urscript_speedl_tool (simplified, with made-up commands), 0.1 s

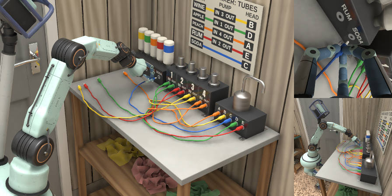R 31 918 1898, 60 68 41, 77 -36 -52, 8, tips 0 -15 146, 6 3 144, -12 7 147. Base. Camera 975, 1 48 88, 100 -1 0

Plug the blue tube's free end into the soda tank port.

speedl(in_tool([0.030, 0.011, 0.041, -0.09, 0.09, 0.03]), a=5)
rq_move(255)
set_thumb([0.000, 0.000, 0.000])
set_index([-0.009, 0.001, -0.005])
set_middle([0.000, 0.000, 0.000])
set_base([0.000, 0.000, 0.00])
